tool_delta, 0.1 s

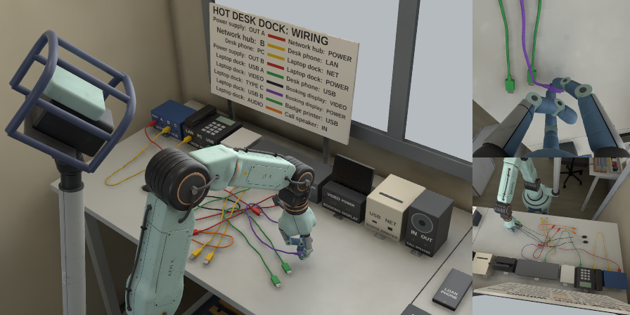R 88 1133 1152, 4 100 0, 100 -4 3, 20, tips 0 29 102, 11 4 147, -12 6 148. Base. Camera 1179, -4 58 81, 100 7 0

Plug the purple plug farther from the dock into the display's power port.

R518518498499501492485t500500499i482498491m518498491 B500500500
